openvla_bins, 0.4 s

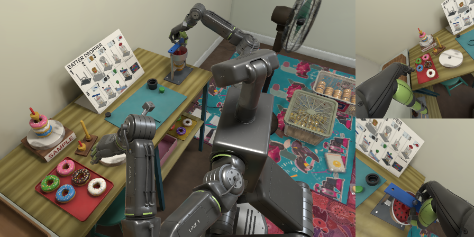R 5 -402 1439, 3 71 70, -86 -33 38, 15, tips 17 26 107, 18 66 108, 6 45 62, -10 43 56, -22 42 51. L -184 123 806, 2 68 74, 95 21 -22, 96, tips 15 12 123, 21 -106 124, 4 -106 125, -13 -107 122, -28 -104 102. Base. Camera 1791, -1 -67 -74

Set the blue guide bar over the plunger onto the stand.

128 131 130 127 129 127 0 128 128 128 128 128 128 128 128 128 128 128 128 128 128 128 128 128 128 128 128 128 255 128 128 128 128 128 128 128 128 128 128 128 128 128 128 128 128 128 128
